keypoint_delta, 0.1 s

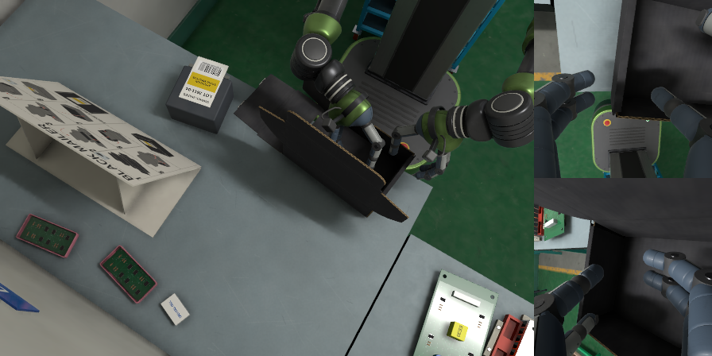R 201 912 346, 23 69 -68, -77 56 31, 39, tips 0 -28 146, 12 28 146, -12 28 146. L 313 919 351, -26 95 -18, -80 -10 59, 56, tips 0 37 145, 12 -36 147, -12 -36 146. Base. Camera 1812, 1 95 32, 100 -1 0

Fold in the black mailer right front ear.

R481485530492524514482519525t500499500i500500500m500500500 L480481501506504505513500499t500500500i500500500m500499500 B500500500
